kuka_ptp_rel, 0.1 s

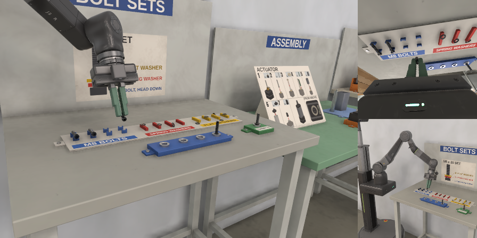R joints -13 50 78 -26 63 130, 618 -20 930, -5 -41 -91, 98 -21 5, 6. Torso joints 476. Base. Camera 258 -590 1116, 68 68 -29, 72 -70 6

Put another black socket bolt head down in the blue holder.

PTP_REL {A1 2.30, A2 -0.15, A3 -1.43, A4 3.61, A5 -1.38, A6 -4.03}
GRIP(0.3)
